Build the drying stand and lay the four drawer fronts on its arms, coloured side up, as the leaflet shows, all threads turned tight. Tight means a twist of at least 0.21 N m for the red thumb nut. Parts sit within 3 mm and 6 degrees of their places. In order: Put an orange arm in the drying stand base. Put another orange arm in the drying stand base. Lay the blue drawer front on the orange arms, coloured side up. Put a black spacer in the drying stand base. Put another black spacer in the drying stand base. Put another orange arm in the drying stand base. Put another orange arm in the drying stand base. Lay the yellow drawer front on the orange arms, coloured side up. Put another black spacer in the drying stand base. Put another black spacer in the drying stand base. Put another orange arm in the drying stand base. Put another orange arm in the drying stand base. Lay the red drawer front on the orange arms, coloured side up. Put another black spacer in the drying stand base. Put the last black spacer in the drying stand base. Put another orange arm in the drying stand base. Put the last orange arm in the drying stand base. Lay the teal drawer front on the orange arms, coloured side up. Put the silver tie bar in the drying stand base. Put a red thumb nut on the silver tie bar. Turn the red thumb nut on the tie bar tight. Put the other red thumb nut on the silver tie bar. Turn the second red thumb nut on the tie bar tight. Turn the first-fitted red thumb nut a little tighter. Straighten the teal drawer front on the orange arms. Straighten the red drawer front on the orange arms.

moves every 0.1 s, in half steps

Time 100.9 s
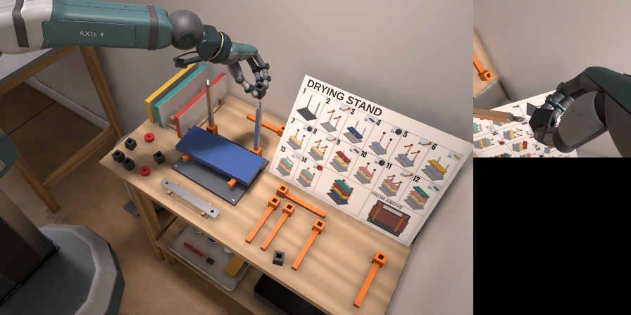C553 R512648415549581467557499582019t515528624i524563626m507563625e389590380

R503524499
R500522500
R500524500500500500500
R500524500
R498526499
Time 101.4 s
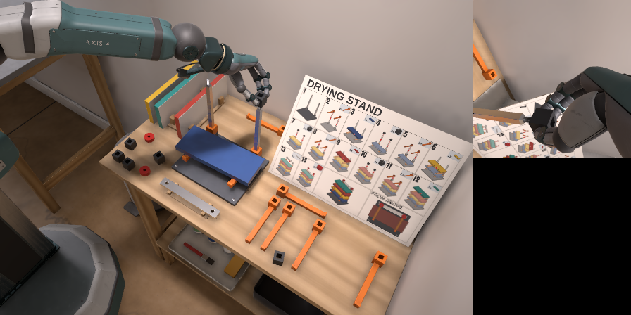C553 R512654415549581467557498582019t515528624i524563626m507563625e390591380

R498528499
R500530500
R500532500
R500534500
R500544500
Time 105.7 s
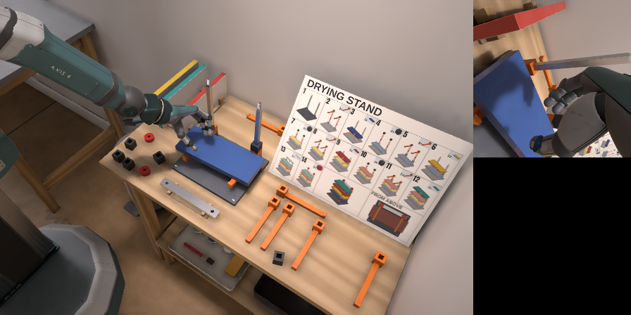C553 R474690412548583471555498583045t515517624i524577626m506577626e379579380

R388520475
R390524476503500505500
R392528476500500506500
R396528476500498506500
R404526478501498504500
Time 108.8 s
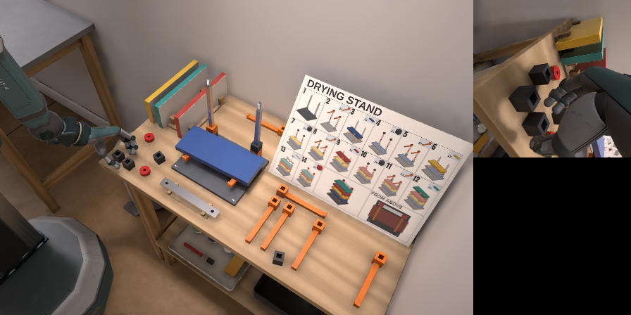C553 R416711411542586473554500584045t515517624i524577626m506577626e364579392

R508520494500502500500
R508516496
R505508497
hold
hold
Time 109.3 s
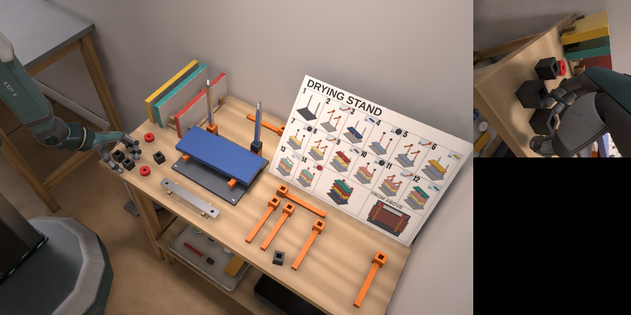C553 R418716410542586472555500583045t515517624i524577626m506577626e367582392

hold
Rt500506500i500493500m500494500
Rt500512500i500487500m500488500
Rt500512500i500486500m500488500
Rt500511500i500493499m500494499
Rt501500500m500494499
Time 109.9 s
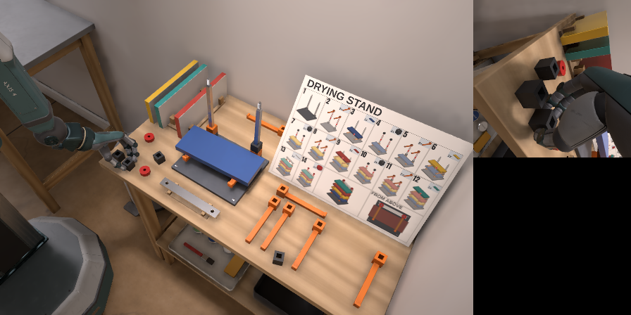C553 R418715410542586472555500583023t515527624i524564626m506565626e366582392

Rt502509497i498493498m500495498
Rt503521492i498487496m500490496
Rt503530488i497484495m499488494
hold
R500490500t503529489i497483494m499486494
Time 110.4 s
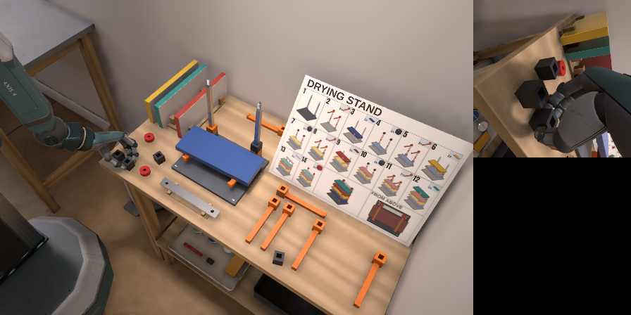C553 R418715410542586472555500583019t515529624i523563626m506563625e366582392

R500480500t503528490m500487495
R500470500t503526490i498484494
R500464500t502525491i498485495m500489495
R508454503t502523492i498486495
R517444506t502522493i498487496m499490496
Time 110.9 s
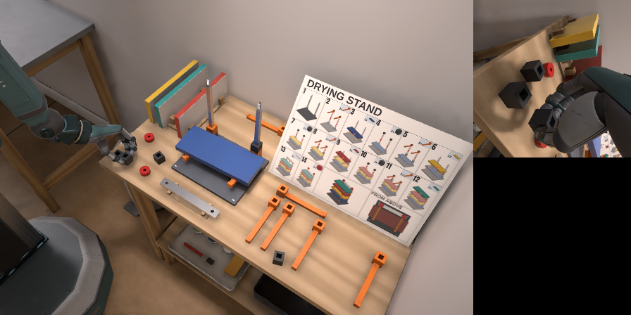C553 R418709411542586472555500583019t515529624i524562626m507563625e361575390

R541434516t502521493i498488496
R561428525t502520493m499491496
R576424532t502520494
R578424532t502519494
R579424535m499491497
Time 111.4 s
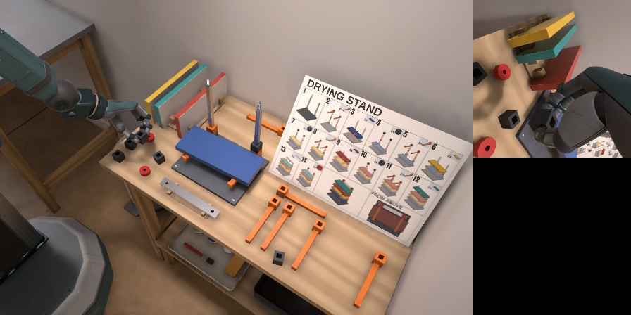C553 R433689417542586472555500583020t515528624i524562626m506563625e353568387

R581422536
R581422536t502521494
R580422533
R580424533
R579424535
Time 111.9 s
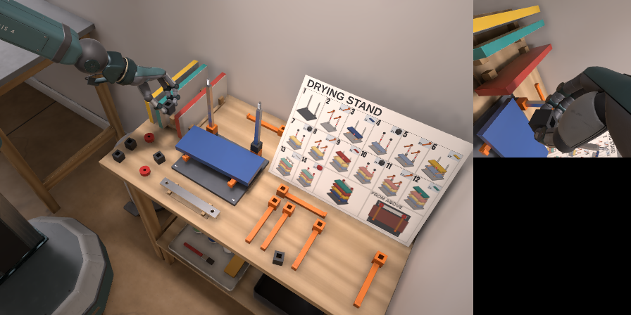C553 R454669426542587472555500583020t514528624i524562626m506563625e354569387

R579424535t502519494i498489497
R577424534
R574430531m500492497
R566436529t502518494
R554448522i499489496
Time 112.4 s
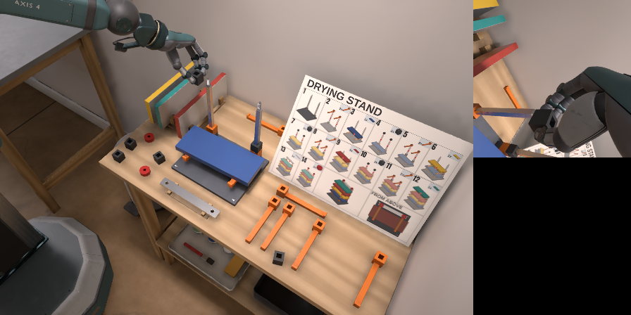C553 R474651434541587472555500583020t514528624i523563626m506563625e361576391

R539460517
R520478509
Rt502520494
R500500500
hold
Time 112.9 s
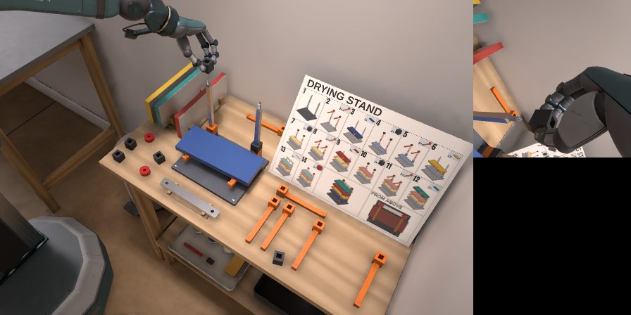C553 R479645437542586472555500583020t514528624i524562626m506563625e364579392

R500502500502502501500
R500514500504502499500
R500526500505504497500
R499530502
R499526502
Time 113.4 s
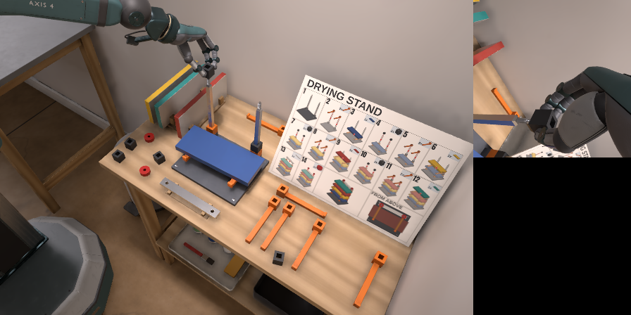C553 R479650437542587474557497582020t514528624i524562626m506563625e365580392

R500524500
R500524500
R500528500
R500532500
R500532500
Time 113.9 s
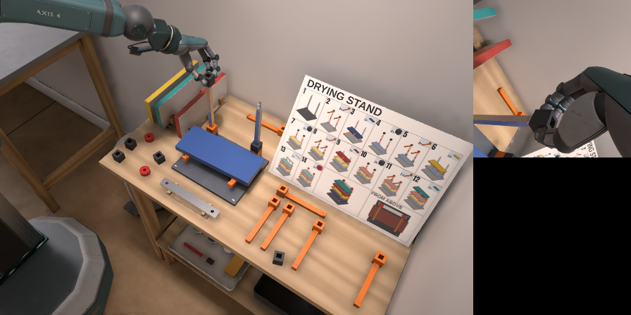C553 R479658437542587474557497582020t514528624i524562626m506563625e366582393

R498534499
R498538499t503521494m500491496
R500546500
R500566500
R500582500
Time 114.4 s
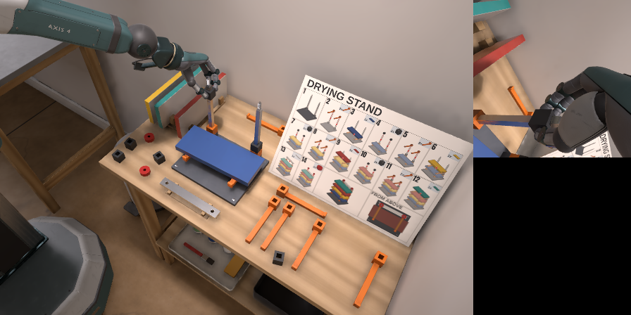C553 R479669437542587474557497582019t514528624i524562626m507563625e369585394

R497594501
R500592500t503519494
R500586500
R500574500
R497556501
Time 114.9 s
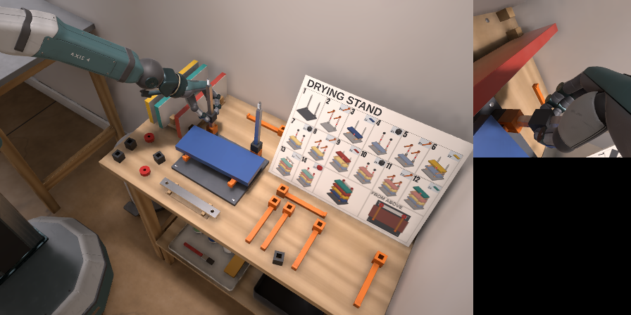C553 R479691437542587474557497582020t515528624i524562626m507563625e376596397

R497540501
R499530502
R500522500
R500512500
hold
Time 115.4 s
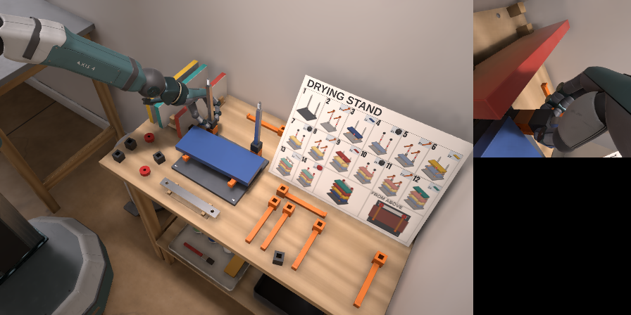C553 R479699437542587474557497582020t515528624i524562625m507563625e378600397

R498502499t503521494
hold
Rt503519494i498490497m499492497
Rt501509498i499496499m499496499
Rt500499500i500501500m500501500
Rt500497500i500502500m501502500
Rt500496500i500504500m501504500
Rt501488500i500514500m500513500
Rt501491500
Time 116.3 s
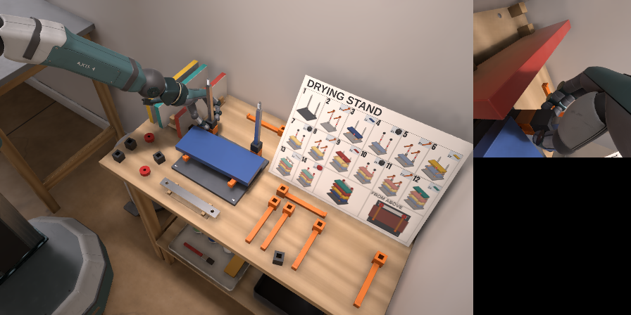C553 R479699437542587474557497582032t514522624i524569626m507570625e378600397

Rt501495500
Rt500499500i500502500m500502500
hold
hold
R497492503
R490480505500500500500
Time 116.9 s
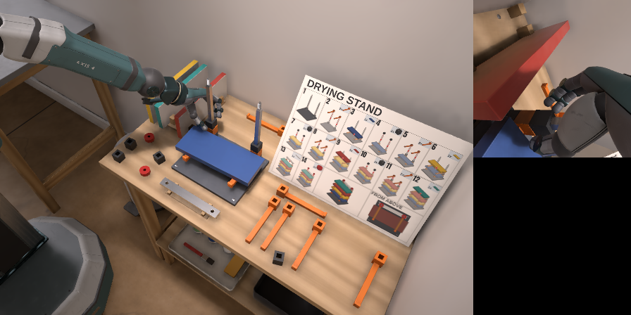C553 R479698437542587474557497582046t515516624i524577626m507577625e377600397

R483468507500498500500
R478464508
R470466501504502501500
R456470487508508503500
R440478471513514504500
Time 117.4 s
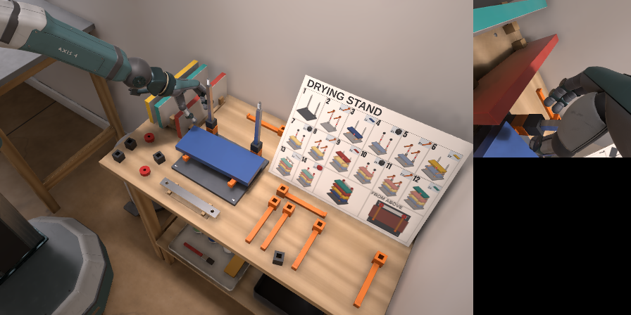C553 R470690437541588477559494581046t515516624i524577626m507577625e372590396

R431488456517520506500
R424498443521524507500
R420500437523528508500
R433500435528534510500
R456502437535540510500
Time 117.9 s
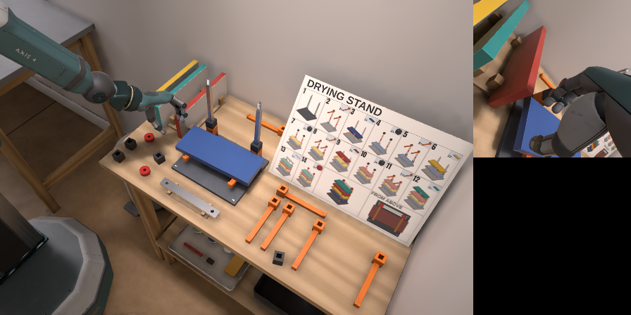C553 R452689425532594486575484564046t515516624i524577626m507577625e363577389

R501506446539546511500
R549506462539546511500
R582508477537540510500
R592506489532534506500
R584504494526526504500
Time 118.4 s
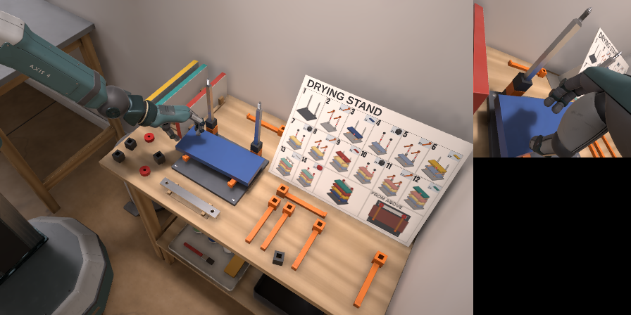C553 R466691417522597509595476522046t515516624i524577626m507577625e369581386

R573504497520520503500
R547504499513512500500
hold
R503498499
hold
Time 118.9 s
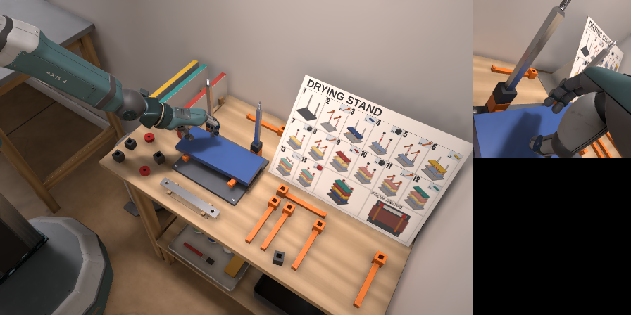C553 R474691417522596515596476513046t515516624i524577626m507577625e373587385

R501500498500500500500
B504500500
B512500500
B524500500
B535500500
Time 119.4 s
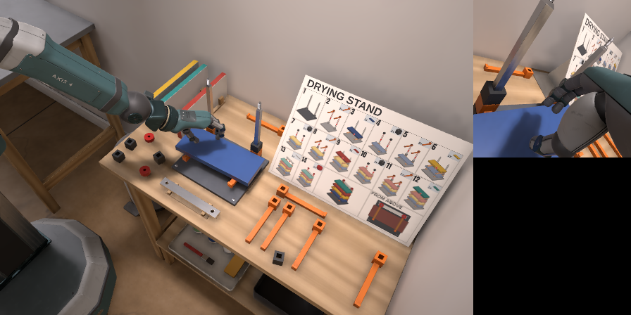C553 R477691415523596515596475513046t515516624i524577626m507577625e377587383

B546500500
B554500500
B561500500
B566500500
B570500500
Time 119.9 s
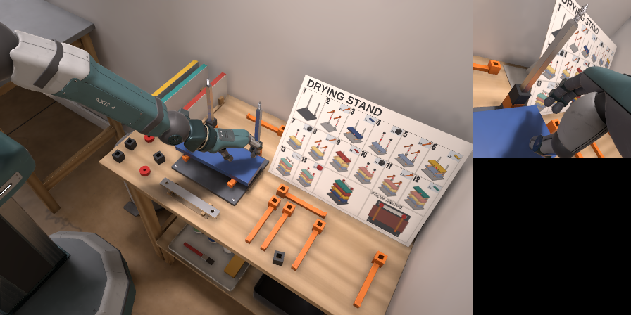C553 R501691399522596515596476513046t515516624i524577626m507577625e401587367

B571500500
B569500499
B565500499
B561500500
B554500500
